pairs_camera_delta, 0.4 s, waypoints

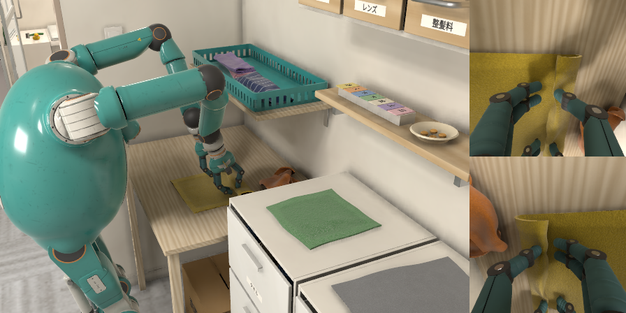R -7 104 1701, 33 77 55, -86 48 -17, 18, tips 0 -18 146, 12 17 146, -12 17 147. L -61 52 1814, 34 79 50, 86 -48 18, 18, tips 0 18 146, 12 -17 147, -12 -17 147. Base. Camera 868, -3 -90 -43

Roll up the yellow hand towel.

R: position x=-2 y=+1 z=-1 rotation rx=-0.4 ry=-0.4 rz=+0.9 grip=+1 thumb thumb_x=+0 thumb_y=+1 thumb_z=+0 index index_x=+0 index_y=+0 index_z=+0 middle middle_x=+0 middle_y=+0 middle_z=+0 | L: position x=-2 y=+1 z=-1 rotation rx=-0.7 ry=-0.5 rz=+1.1 grip=+1 thumb thumb_x=+0 thumb_y=+1 thumb_z=+0 index index_x=+0 index_y=+0 index_z=+0 middle middle_x=+0 middle_y=+0 middle_z=+0 | base forward=+0 left=+0 turn_left=+0.0
